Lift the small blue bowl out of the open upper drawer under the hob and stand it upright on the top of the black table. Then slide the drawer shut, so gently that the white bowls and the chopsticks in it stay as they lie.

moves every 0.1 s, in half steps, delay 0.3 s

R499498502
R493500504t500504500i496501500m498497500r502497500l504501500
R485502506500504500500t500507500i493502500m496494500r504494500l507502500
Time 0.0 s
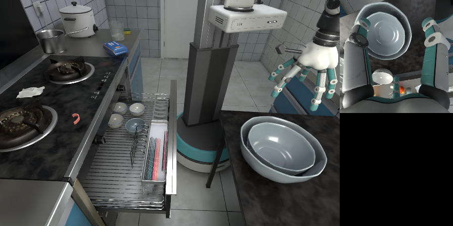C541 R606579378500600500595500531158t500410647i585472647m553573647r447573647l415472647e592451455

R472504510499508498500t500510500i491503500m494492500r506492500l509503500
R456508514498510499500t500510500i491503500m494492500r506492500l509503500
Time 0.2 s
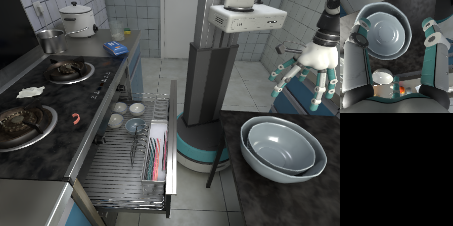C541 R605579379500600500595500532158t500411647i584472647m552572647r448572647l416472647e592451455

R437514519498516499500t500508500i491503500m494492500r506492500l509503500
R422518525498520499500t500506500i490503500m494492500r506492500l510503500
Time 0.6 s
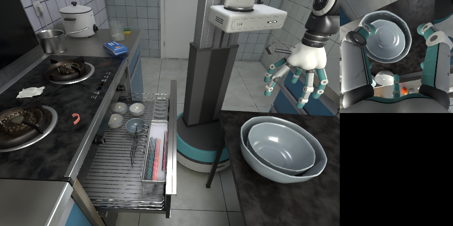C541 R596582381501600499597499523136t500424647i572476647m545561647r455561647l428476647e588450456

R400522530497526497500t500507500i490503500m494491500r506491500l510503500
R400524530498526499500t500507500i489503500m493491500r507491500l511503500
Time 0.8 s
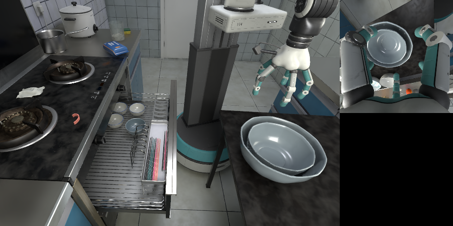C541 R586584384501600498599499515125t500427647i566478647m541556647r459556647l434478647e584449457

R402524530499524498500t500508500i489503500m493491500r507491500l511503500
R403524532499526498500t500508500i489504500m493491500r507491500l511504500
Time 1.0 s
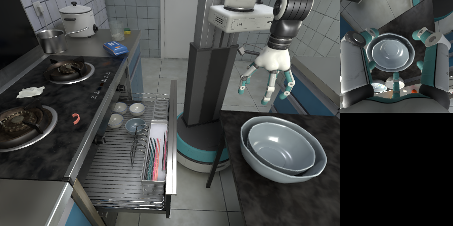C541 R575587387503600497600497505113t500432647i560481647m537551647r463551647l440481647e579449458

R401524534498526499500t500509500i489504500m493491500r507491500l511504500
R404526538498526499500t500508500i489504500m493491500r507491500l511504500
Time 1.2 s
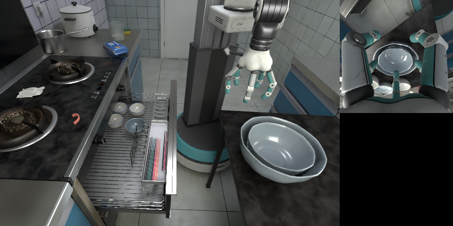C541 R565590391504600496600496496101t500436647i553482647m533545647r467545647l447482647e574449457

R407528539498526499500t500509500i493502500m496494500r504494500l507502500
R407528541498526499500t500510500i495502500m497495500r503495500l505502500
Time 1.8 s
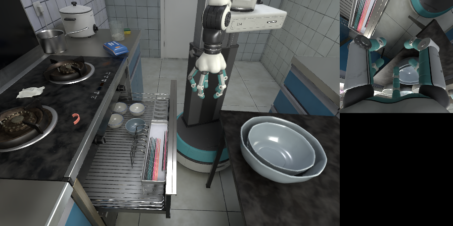C541 R533599403505600492594492466069t500454647i539487647m524533647r476533647l461487647e557453459

R418532559498528499500t500508498i489504497m494491497r506491497l511504497
R423534562498528499500t500502500i501500500m500501500r500501500l500500499
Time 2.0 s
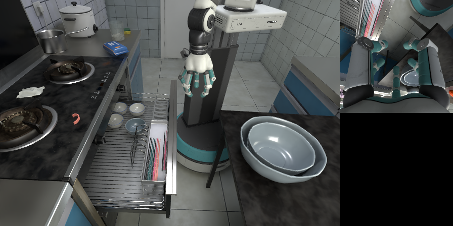C541 R524603409505599491589491456064t500458647i538488647m523531647r477531647l462488647e551454460

R426534565498528499500i504499501l496499501
R429534568498528499500
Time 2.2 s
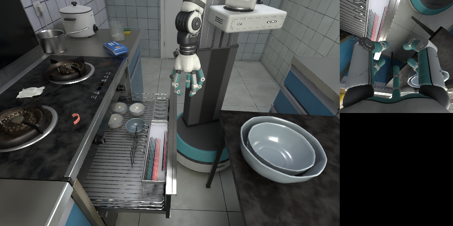C541 R515606415505599489584490447056t500461646i533489646m521528646r479528646l467489646e545456462

R435534573498528499500i502499500m502502500r498502500
R437536577498528499500
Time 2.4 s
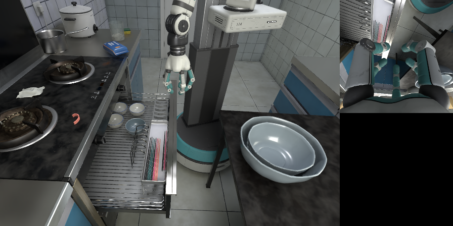C541 R506610422505599487578488438058t500462647i535489646m521530646r479530646l466489646e538459464

R442536579498528499500
R447538580498528499500
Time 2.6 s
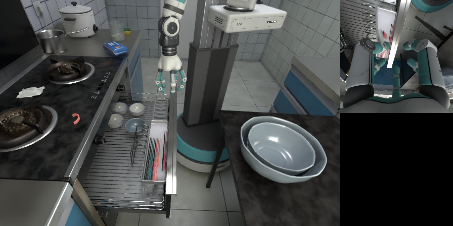C541 R499614430505599486570487430061t500462647i537488647m522531647r478531647l463488647e532462468

R449538582498528499500
R452538585499528498500
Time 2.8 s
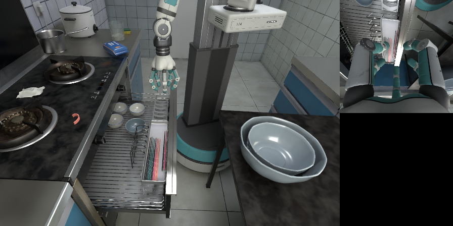C541 R492619439504599484562485423061t500462647i537488646m523531646r477531646l463488647e526464472

R457538586499528498500
R457538586498526499500
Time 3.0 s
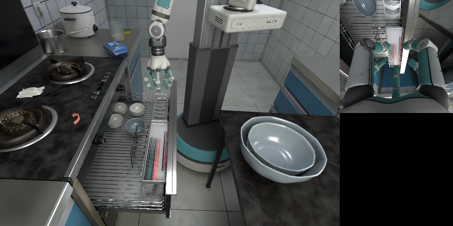C541 R486623448503598483554483417061t500462647i537488646m523531646r477531646l463488647e520468477

R457542582498526499500
R458546577499528498500
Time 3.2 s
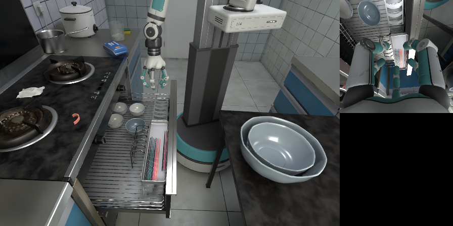C541 R481627457503598482544483412061t500462647i537488646m523531646r477531646l463488647e515471482

R458552569499528498500
R461560562498526499500
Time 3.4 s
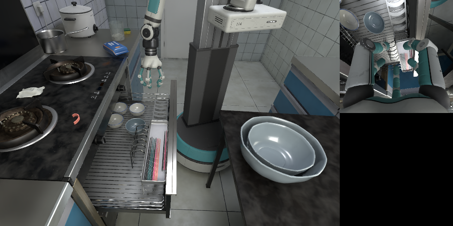C541 R476632466502598480535481408061t500462647i537488646m523531646r477531646l463488647e510476488

R464566551498524499500
R466570542499524498500
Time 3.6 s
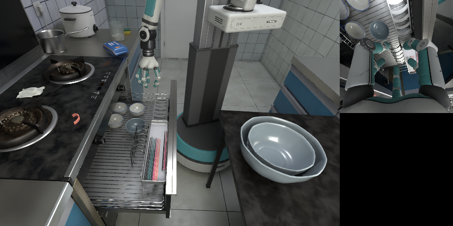C541 R471638474501598480524480405061t500462647i537488646m523531646r477531646l463488647e506481494

R469574531499522498500
R473576522498522501500
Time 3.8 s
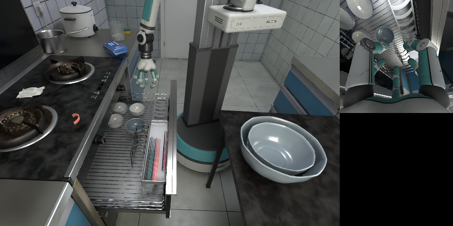C541 R467646480500598478515479404061t500462647i537488646m523531646r477531646l463488647e502489498

R474578513498520501500
R479578508500518500500
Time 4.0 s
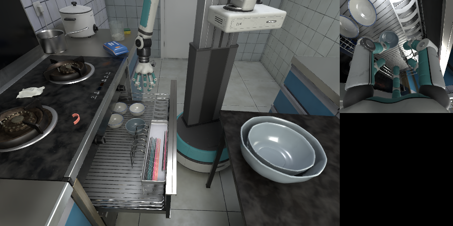C541 R463654484499598478507478403061t500462647i537488646m523531646r477531646l463488647e498497501

R482576501500516500500
R484574494500514500500
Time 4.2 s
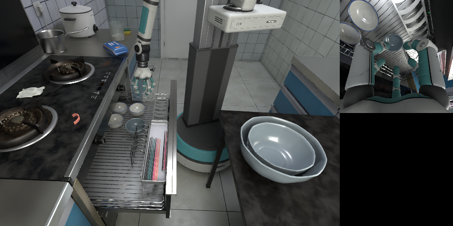C541 R460663486498597477499477403061t500462647i537488646m523531646r477531646l463488647e496506502

R485574490500514500500
R487574489498514501500
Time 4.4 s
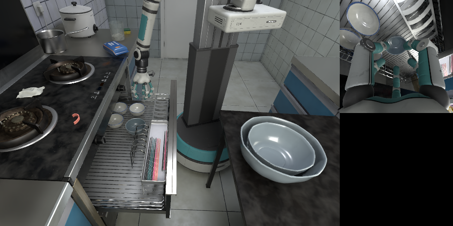C541 R458672486497597477493477403061t500462647i537488646m523531646r477531646l463488647e495515503

R487568491498512501500
R489560490500510500500
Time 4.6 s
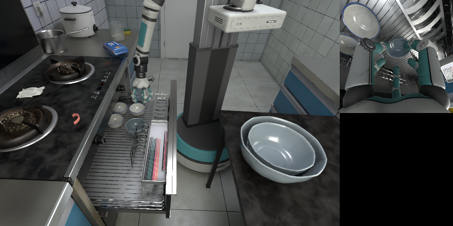C541 R456680485496597477487477403061t500462647i537488646m523531646r477531646l463488647e495524502

R492544492500508500500
R495528495
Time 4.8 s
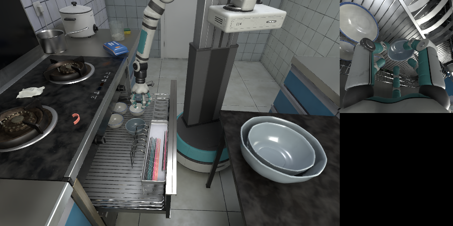C541 R454688484496597477483476404061t500462647i537488646m523531646r477531646l463488647e496533502

R498514499
R500504500500502500500
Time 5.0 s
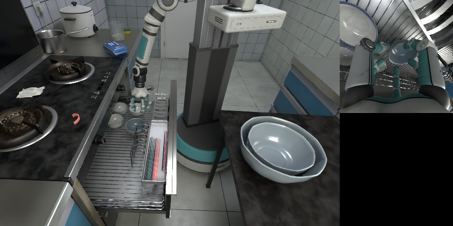C541 R453694483496597477480476405061t500462647i537488646m523531646r477531646l463488647e497539501

hold
hold
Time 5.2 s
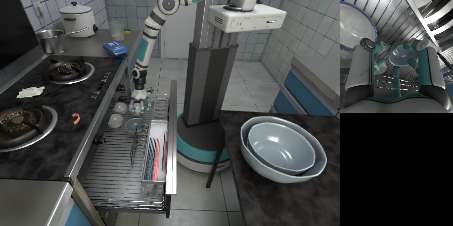C541 R453696483495597477479476405061t500462647i537488646m523531646r477531646l463488647e497542501

hold
hold
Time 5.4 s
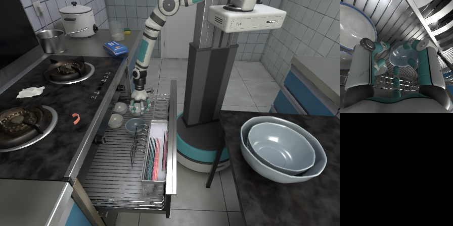C541 R453696483495597477478476405061t500462647i537488646m523531646r477531646l463488647e498542501

hold
R502496499
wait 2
Rt500501500l501500500
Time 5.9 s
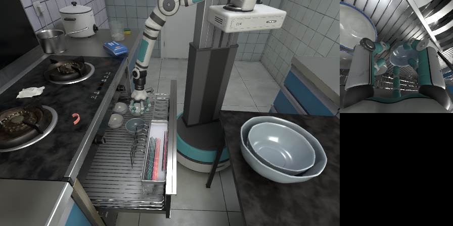C541 R453696483495597477479476405061t500462647i537488646m523531646r477531646l463488647e497542501

R503504497t500504500i497501500m498497500r502497500l505501500
R501510496t500506500i496501500m497496500r503496500l506502500
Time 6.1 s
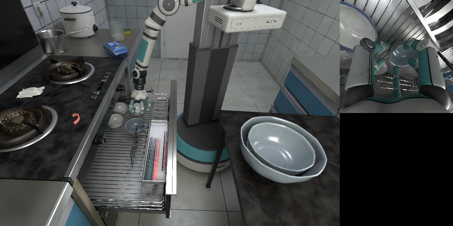C541 R453695483495597477479476405061t500462647i537488646m523531646r477531646l463488647e497542501

R500518494t500506500i496501500l506502500
R500526494t500506500i496501500m497496500r503496500l506502500
R500532492501500502500t500505500i496502500m497496500r503496500l506502500
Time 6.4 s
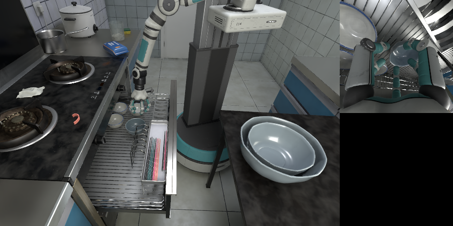C541 R453696483495597477478476405058t500464647i535488646m522530646r478530646l466489647e498543501

R499536490t500505500i496502500m497496500r503496500l506502500
R499536490t500505500i496502500m497496500r503496500l506502500
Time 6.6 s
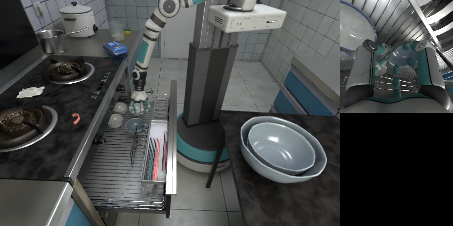C541 R453699482496597477479476405051t500468647i533489646m520528646r480528646l469490647e499547500

R498534492t500505500i495501500m497496500r503496500l506502500
R498532492t500505500i495501500m497496500r503496500l506502500
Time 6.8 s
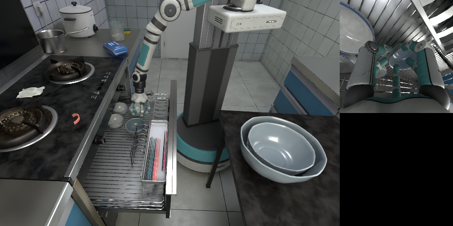C541 R452703481495597477479476405045t500471647i531490646m518525646r481525646l473491647e500551500

R500530492t500505500i495501500m497496500r503496500l506502499
R500522494t500506500i495502500m497496500r503496500l506502499
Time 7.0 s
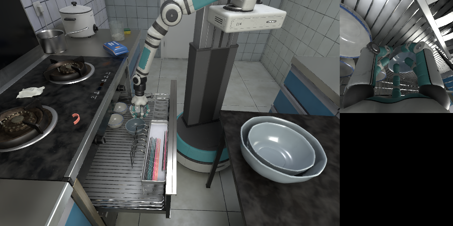C541 R452707480495597477479476405039t500475647i528491647m517523646r483523646l476492647e503557500

R499514498t500506500i495502500m497496500r503496500l506502500
Rt500506500i495502500m497496500r503496500
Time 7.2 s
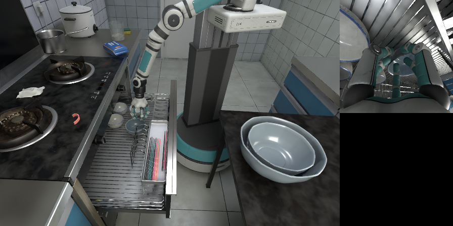C541 R452711479495597477479476405033t500478647i525492647m515521647r485521647l480493647e505562499

R502500499t500506500i495502500m497496500r503496500l505502500
Rt500506500i495502500m497496500r503496500l506502500
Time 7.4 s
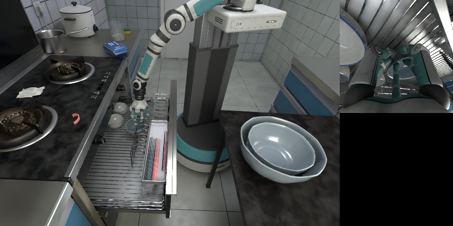C541 R452713479495597477479476405027t500481647i522493647m513519647r486519647l483495647e507565499

Rt500506500i495502500m497495500r503496500l506502500
Rt500506500i495501500m500499500r503495500l507502499
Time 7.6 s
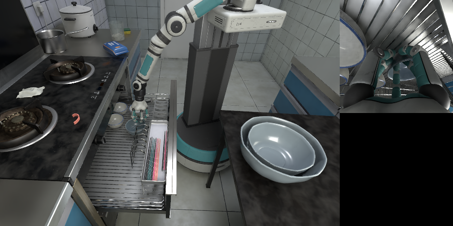C541 R452713479495597477479476405021t500485647i520494647m512516647r488516647l485495647e507565499

Rt500507499i494501499m500500499r501499499l509503500
Ri494502500
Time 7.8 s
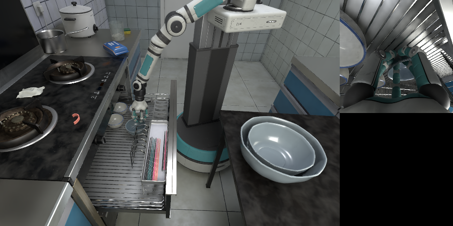C541 R452713479495597477479476405016t500489647i517495647m511515647r490514647l488496648e507565499

Ri494502499m500500499l508502499
Ri493502499
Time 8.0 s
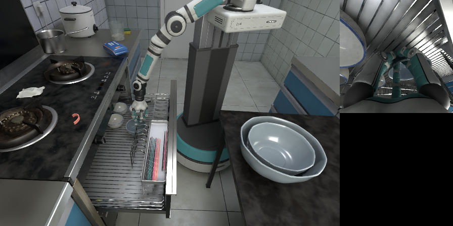C541 R452713479495597477479476405013t500491648i514496647m511514648r491514648l489497649e507565499

Ri491502501
Rt500505497m499498499r500497499l507502497
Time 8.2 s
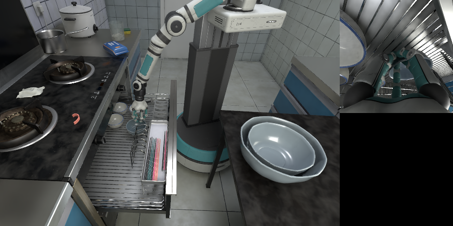C541 R452713479495597477479476405014t500492649i512497648m511516647r491515647l490498651e507565499

Rt500507496i492501494m497495497r502494497l511503495
Ri493501492
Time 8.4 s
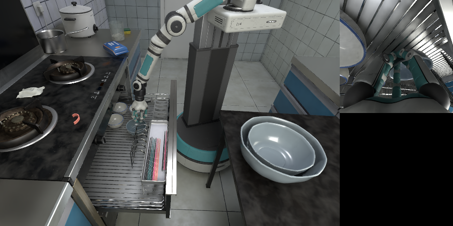C541 R452713479495597477479476405014t500492649i511497649m511516647r491516647l490498652e507565499

R499494496498500501500t500507496
R498488492i494501495
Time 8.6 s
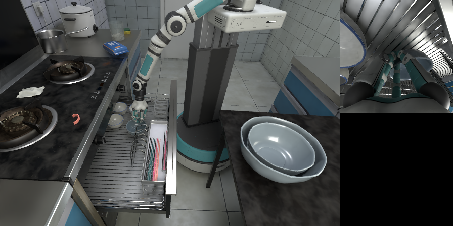C541 R452713479495597477479476405014t500492649i510498652m511516647r491516647l490499651e507565499

R501478489l510503495
R503466487498500501500t500505496i494501496l509503495
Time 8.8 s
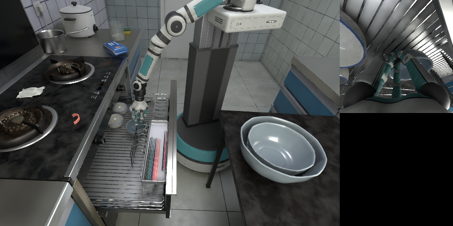C541 R452713479495597477479476405013t500493648i510498649m510515646r491515647l491499651e507565499

R504450491496500501500
R505438497496500501500
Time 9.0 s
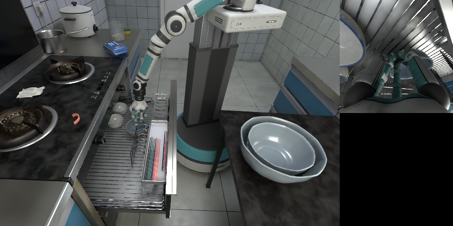C541 R451712478495597476479476405013t500493648i511499648m510515646r492516647l491499651e505562499

R506428500496500501500t500505497
R506422500496502501500l508504496
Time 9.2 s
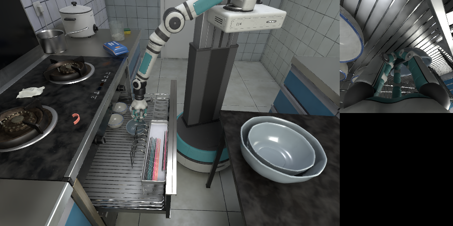C541 R452708476494597476479475406014t500493647i511498648m510517647r492517647l491499651e502555498

R508418500494502502500i494502497
R513416501494500500500i495502497
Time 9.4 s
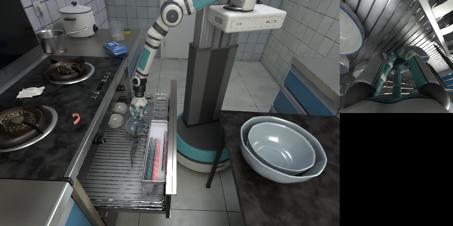C541 R452701476494596474479474406015t500493647i511498647m510517647r492517647l491499651e499546498

R518412499494500500500
R520408499494500502500
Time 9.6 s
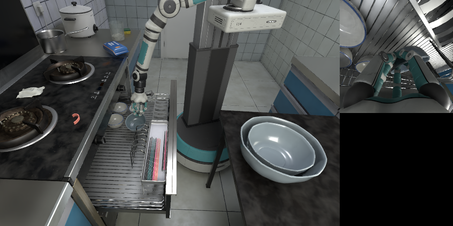C541 R453692476493596473478472406015t500493647i511498647m510517647r491517647l491499651e497536498

R522408498494500502500t500504497
R522412496494502500500l507504496
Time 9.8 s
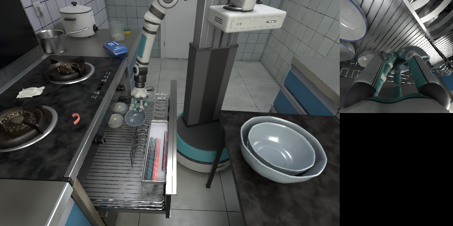C541 R454683476493595471478470407015t500493647i511498647m510517647r492517647l491499651e495525499

R520424497494502500500
R516440498l507505496
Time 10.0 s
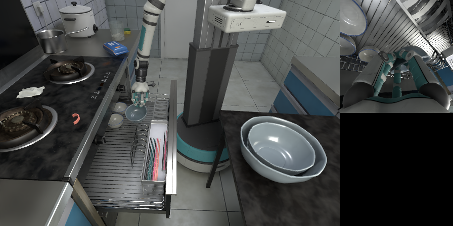C541 R456673476492595470478468408015t500493647i511498647m510517647r491517647l491499651e496515499

R512460497
R508476498498500501500
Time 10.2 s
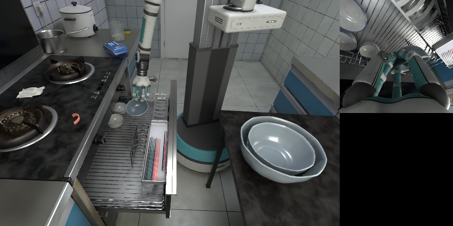C541 R458664476491594468477467409015t500492646i511498647m510517647r492517647l491499651e497506499

R504488499i496502497
hold
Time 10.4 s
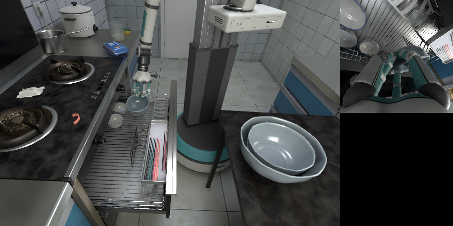C541 R460658476491594467477466409015t500492646i511498647m510517647r492517647l491499651e497502499

Rt500504497
hold
